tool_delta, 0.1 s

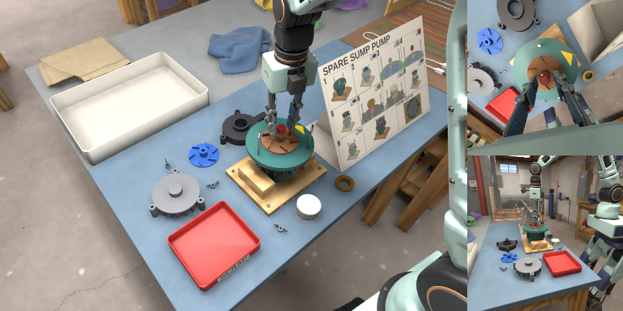R 99 530 544, -1 100 1, 96 0 29, 36. Base. Camera 724, -2 76 65, 100 3 0

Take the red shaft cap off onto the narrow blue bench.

R500500500500500500464
